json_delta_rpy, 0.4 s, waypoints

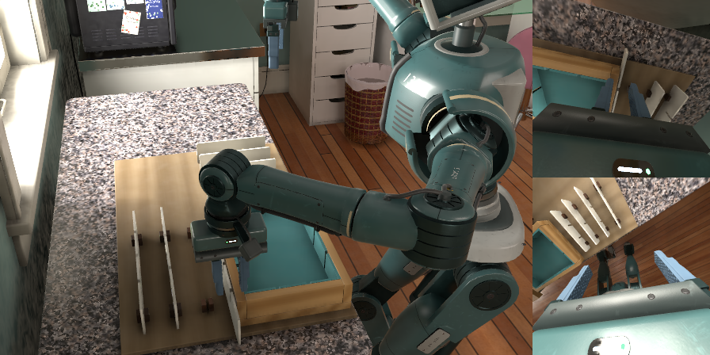R 399 -121 278, 0 0 -100, 0 -100 0, 110. L 420 435 96, -1 0 -100, 95 32 -1, 28. Base. Camera 286 1167 773, 9 -84 -54, -99 -11 0

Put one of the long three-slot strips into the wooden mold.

{"right": {"position": {"x": -0.1, "y": -0.1, "z": 0.1}}, "left": {"position": {"x": -8.9, "y": 26.0, "z": -4.4}, "rotation": {"roll": 0.3, "pitch": 0.0, "yaw": 0.0}}, "base": {"forward": -0.1, "left": -0.2, "turn_left": 0.0}}
